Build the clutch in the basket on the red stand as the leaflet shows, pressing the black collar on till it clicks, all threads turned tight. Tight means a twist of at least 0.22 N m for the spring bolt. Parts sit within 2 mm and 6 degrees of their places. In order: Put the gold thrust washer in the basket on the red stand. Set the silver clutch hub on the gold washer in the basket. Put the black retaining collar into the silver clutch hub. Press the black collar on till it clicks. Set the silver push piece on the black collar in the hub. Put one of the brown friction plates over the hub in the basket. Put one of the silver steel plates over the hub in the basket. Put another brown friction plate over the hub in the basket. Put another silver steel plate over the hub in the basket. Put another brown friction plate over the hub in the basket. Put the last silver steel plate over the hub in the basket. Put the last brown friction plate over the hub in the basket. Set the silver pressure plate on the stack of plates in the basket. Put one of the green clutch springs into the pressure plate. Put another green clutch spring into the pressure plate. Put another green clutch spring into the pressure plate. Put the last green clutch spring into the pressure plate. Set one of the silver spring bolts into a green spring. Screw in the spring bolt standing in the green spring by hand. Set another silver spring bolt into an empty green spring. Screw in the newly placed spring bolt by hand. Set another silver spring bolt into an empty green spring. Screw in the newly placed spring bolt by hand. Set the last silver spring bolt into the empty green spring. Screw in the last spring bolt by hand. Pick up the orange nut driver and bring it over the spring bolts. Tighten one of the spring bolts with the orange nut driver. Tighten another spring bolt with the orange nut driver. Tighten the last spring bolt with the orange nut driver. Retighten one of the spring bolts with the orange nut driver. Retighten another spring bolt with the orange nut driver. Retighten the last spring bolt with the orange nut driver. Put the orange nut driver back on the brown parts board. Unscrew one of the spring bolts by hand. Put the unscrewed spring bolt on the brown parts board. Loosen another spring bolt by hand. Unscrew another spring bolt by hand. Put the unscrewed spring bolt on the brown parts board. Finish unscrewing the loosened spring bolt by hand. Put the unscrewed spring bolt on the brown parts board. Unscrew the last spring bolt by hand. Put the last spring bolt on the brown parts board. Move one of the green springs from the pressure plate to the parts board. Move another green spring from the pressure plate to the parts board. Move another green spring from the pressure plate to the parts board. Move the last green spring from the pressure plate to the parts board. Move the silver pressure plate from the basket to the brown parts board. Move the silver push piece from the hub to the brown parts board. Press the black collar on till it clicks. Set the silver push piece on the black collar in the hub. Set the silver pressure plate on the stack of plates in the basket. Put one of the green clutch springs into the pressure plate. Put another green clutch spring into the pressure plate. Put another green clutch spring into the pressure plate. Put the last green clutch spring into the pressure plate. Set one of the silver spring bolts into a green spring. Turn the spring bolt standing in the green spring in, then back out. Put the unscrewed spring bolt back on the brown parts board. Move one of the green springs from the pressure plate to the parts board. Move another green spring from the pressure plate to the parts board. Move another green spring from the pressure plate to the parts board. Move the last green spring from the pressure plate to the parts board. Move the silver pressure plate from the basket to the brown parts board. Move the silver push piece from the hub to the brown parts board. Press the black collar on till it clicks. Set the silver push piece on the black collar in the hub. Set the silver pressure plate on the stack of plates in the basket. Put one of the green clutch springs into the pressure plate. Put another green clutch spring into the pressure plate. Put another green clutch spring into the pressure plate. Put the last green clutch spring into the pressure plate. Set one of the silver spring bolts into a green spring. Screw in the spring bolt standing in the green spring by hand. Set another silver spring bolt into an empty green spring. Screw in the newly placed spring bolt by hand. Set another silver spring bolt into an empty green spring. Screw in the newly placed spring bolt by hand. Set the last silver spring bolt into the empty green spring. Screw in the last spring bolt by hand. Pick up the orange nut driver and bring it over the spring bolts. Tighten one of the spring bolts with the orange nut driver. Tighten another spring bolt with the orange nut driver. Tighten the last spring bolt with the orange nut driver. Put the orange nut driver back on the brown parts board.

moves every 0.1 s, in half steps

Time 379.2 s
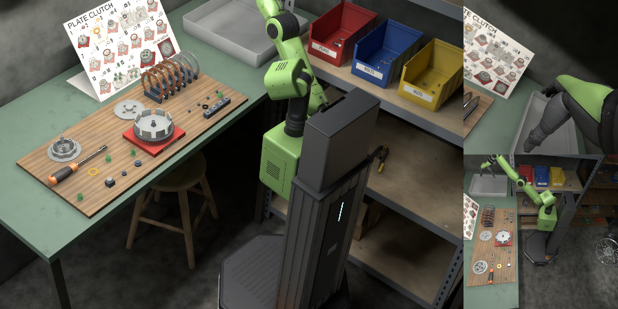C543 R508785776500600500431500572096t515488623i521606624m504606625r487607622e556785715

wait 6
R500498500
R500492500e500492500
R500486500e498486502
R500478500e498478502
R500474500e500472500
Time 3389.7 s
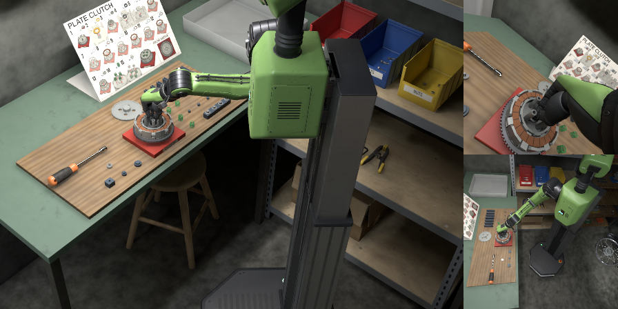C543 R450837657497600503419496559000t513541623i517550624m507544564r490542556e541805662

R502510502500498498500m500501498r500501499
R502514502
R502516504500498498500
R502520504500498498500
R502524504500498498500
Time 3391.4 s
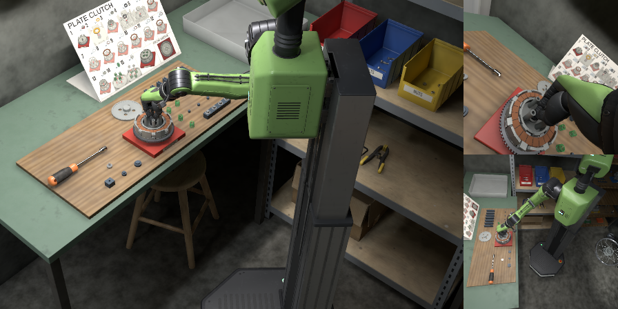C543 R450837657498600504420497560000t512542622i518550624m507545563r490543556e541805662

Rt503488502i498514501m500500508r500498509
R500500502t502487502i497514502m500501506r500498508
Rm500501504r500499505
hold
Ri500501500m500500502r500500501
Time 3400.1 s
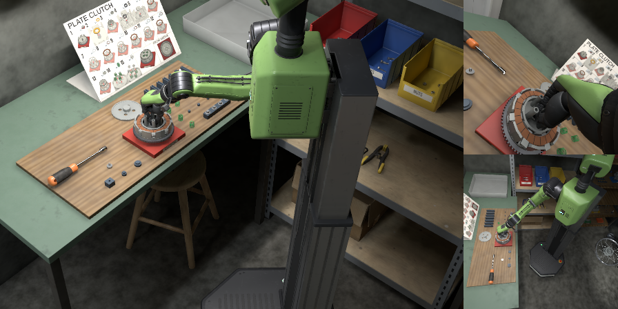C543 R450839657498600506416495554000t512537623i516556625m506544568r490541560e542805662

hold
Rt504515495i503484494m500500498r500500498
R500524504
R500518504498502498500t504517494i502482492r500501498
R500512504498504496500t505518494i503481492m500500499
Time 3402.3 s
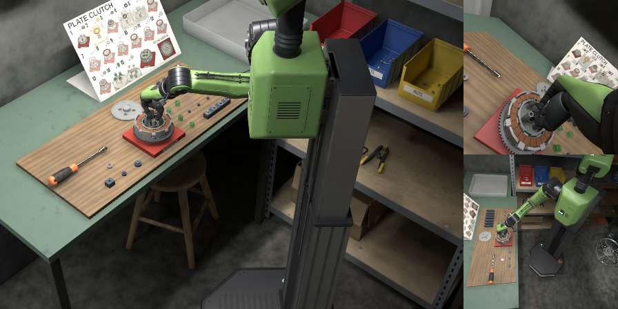C543 R451833657499600505420496560006t512531623i516560625m507544565r490543557e540804662

R500458500500512500500
R500462500500510500500t499500500
R500472500500508500500t502501501i500502500m500499503r500498504
R500484500t503500501m500498504r500498506
Rt503500501i499502500m500498504r500498506
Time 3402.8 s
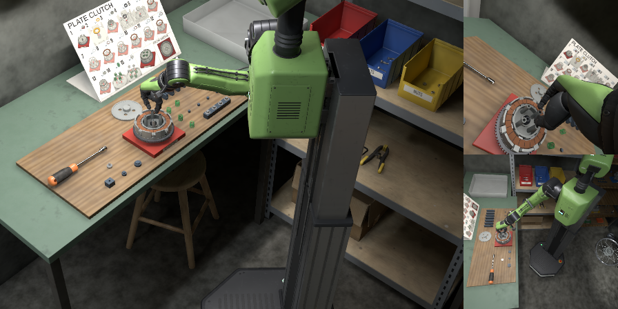C543 R450826657499600505425496566006t513531624i516562625m507543568r490541562e535804663

Rm500499504r500499505
Ri500501500m500500502
Rt501500500m500500502r500500502
Rm500500502
hold
Rm500501502
Rt500504500i500497500m499502502
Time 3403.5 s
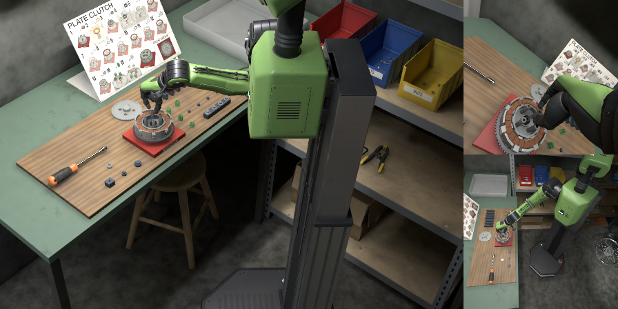C543 R450826657499600505425496566007t515531624i516563625m507542573r490540566e535804663

R496500498502496500500t500505500
R492502494502490500500i500496500
R487502489506480500500t500504500i500496500
R483500483508472500500t500504500i500496500
R481500481510466499500t500504500i500496500
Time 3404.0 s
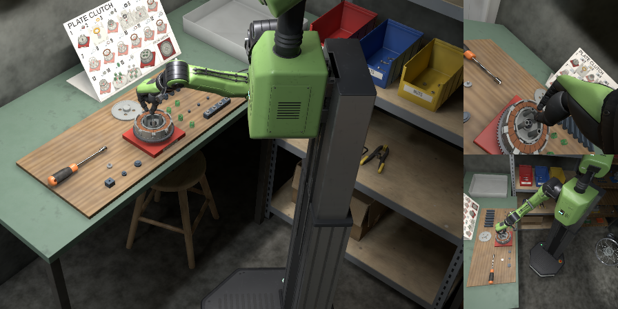C543 R447826655499600509415494553000t515538624i516557625m506544574r490540566e535805661

R479502477512464501500t500504500i500496500
R479504475512464501500t500504500i500496500
R481508475512464501500t500504500i501495500
R481510475514464503500t500502499i500498499
R480512473514464503500t501507498i501493498m500500498r500500498
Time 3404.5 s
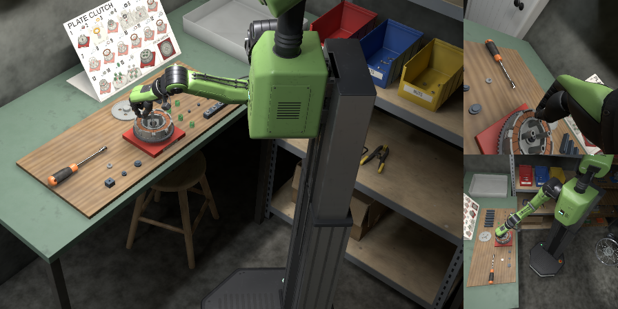C543 R442828649493598520403488522000t515541624i516553626m506544574r490540566e536808656

R482512471514464503500t501506498i501495498m501500497r500500497
R482514471516464503500r500500497
R482516471516466505500m500500497r500500497
R482518469516466505500t500505499m500500497r500501498
R482520469518466505500
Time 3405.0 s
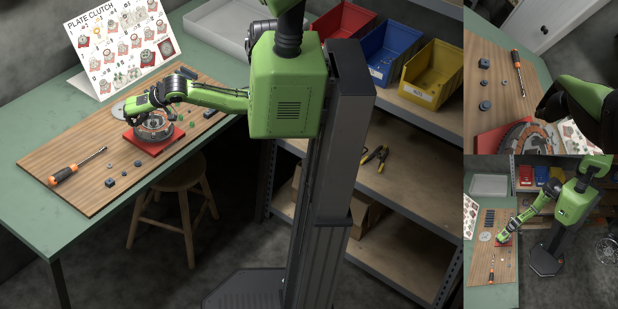C543 R437832642481593531402484489000t515542625i517553625m506544569r490541561e537811648

R484522467518468505500
R484522467520468507500m500500499
R484524465520468507500t501504498i501496499
R484524465523468509500
R486526463523470509500
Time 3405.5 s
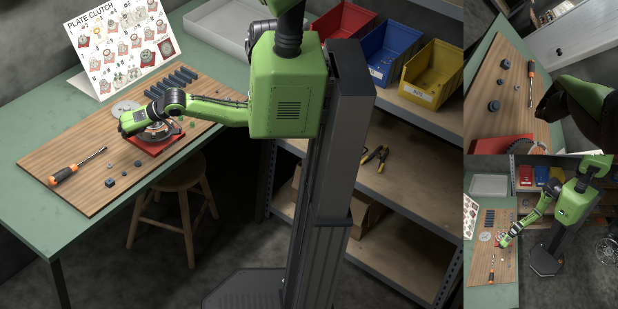C543 R432837634466585540410483459000t515542624i517554626m506544568r490541561e539815638

R486526463525470509500t500504499
R486526461525472509500t500504499
R486528459525474509500
R486530459527474511500
R486530457529474510500
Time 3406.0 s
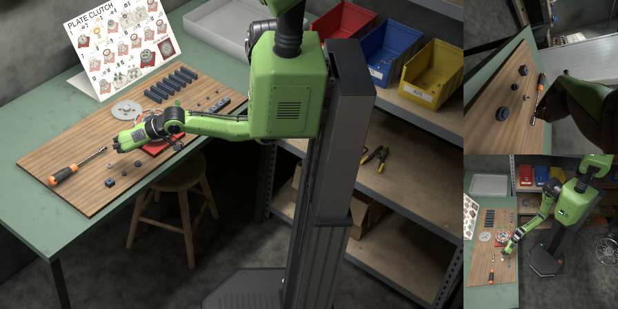C543 R427844625449571548424489435000t515542624i517553626m506544568r490541561e541816626

R488528457529476510500
R488528457527478511500
R490526461525482509500
R492520470520486507500
R493512480514490505500t500503499i500497499
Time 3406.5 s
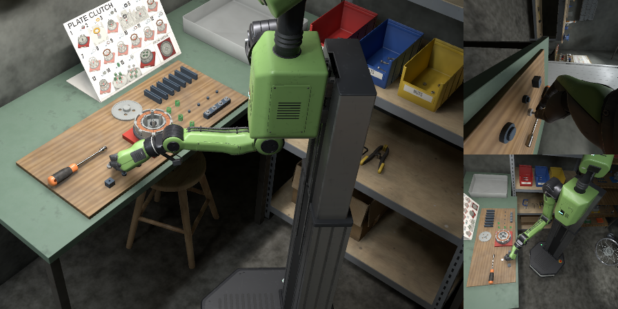C543 R424849616436556552437499423000t515542624i517553626m506544568r490541561e542817615

R497506488
hold
Rt500503498
hold
hold
hold
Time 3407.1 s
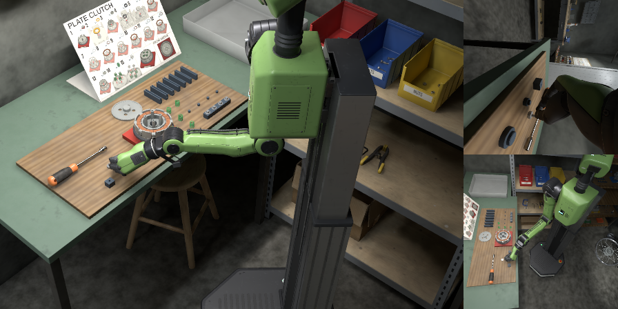C543 R424850615435555552437500422000t515541624i517553626m506544568r490541561e542817614

hold
R490506507
R483512511500502500500
R477514515
R479510515
R483502513
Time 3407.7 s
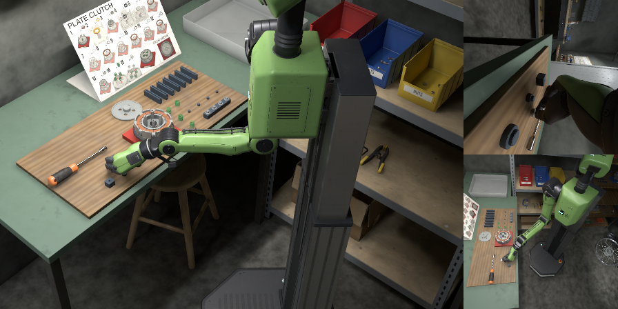C543 R420852618435555553437500423000t515541624i517553626m506544568r490541561e537817616

R487494511500502500500
R489494511t501505499i501496498r500500499
R487496511i501496498m500500499
R485498511500502500500r500500498
R485502511i500495499m500500499
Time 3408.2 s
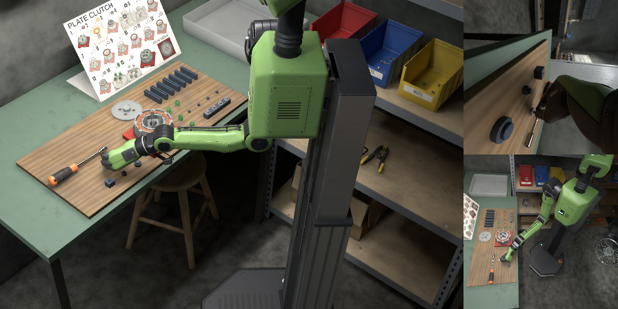C543 R416851621436555554436500423000t515543623i517553625m506544567r490541560e534817619

R487506511t501505499m500500499
R489508511500502500500i501493498
R489510511i501493498
R490510509
R496504504r500501500
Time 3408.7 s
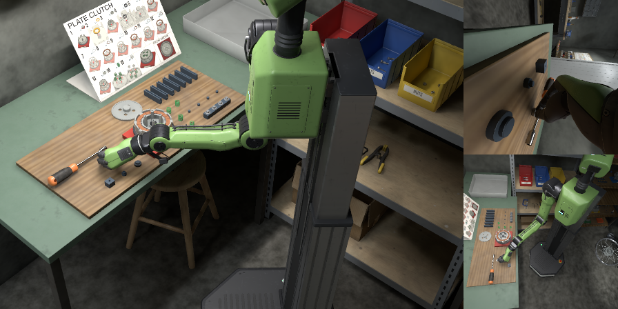C543 R413853623436554555435500424000t514542624i516553626m507544567r490541559e530817621

R500498500
R506490496t501506498
R511484489
R515482487500498500500
R515484487i501494498
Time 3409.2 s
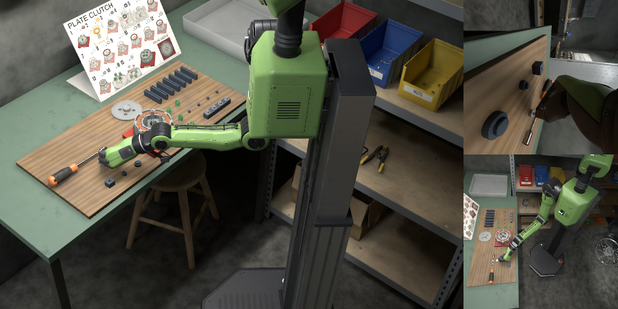C543 R415850622436555554435500424000t514543624i517553626m507544567r490542559e532817619

R510490493t501500500i500499499m500500502r500499502
Rt501490501i499509500m500500505r500499505
Rt501483500i499515499m500500506r500499506
Ri499514500m500500506r500499505
Rt500490500i499509500m500500502
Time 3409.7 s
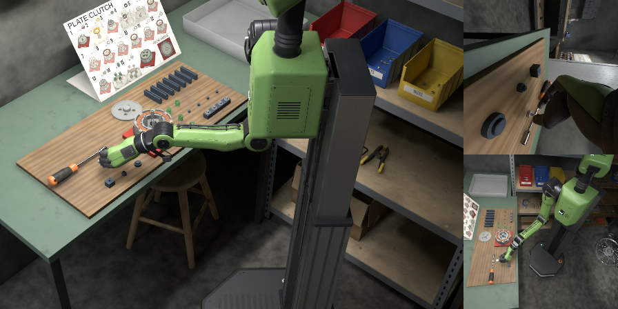C543 R416849621436555554436500424011t515529624i516566625m507544573r490541565e534817619

Rm500500501
hold
hold
hold
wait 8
R496504500502500502500t500506500i500495500
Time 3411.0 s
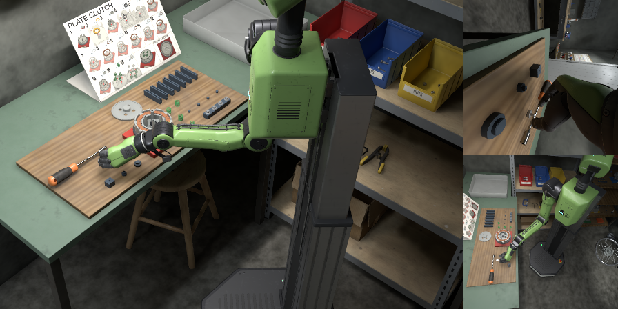C543 R416849621436555554436500424017t515524625i515569625m507544574r490540566e534817619

R492508502504498504500
R490512505506498506500t500503500i500497500
R490512507506498508500t500506499i500495499m500500499r500500499
R488512507504498508500t500501500i500499500m500500501r500500501
R486510509504498506500t500505499i500495499m500500499r500500499
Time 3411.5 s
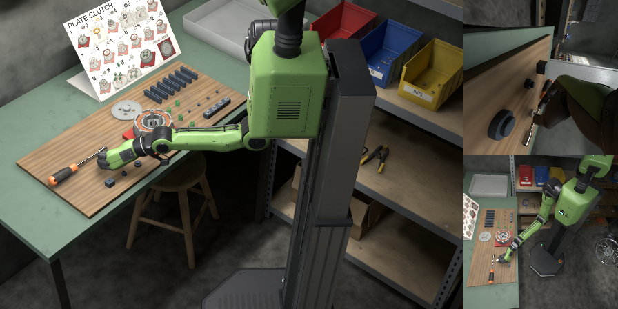C543 R413852623432549555437500422006t515532624i515563625m507544574r490540566e532817620

R485510511502500504500t500499500i500501500m500500501r500500501
R485508511
R490506509
hold
R500498500
